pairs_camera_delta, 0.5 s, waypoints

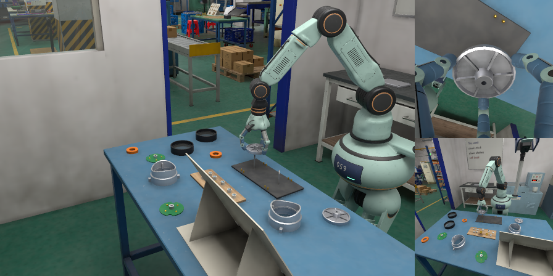R 207 38 1547, 1 92 39, -47 -34 81, 83, tips 0 -50 146, 43 24 146, -43 24 146. Base. Camera 749, 0 -92 -39

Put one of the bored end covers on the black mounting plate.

position x=-9 y=+14 z=-10 rotation rx=-0.1 ry=+0.0 rz=+0.1 grip=-15 thumb thumb_x=+0 thumb_y=+16 thumb_z=-3 index index_x=-22 index_y=-13 index_z=-5 middle middle_x=+21 middle_y=-13 middle_z=-5 | base forward=+0 left=+0 turn_left=+0.0
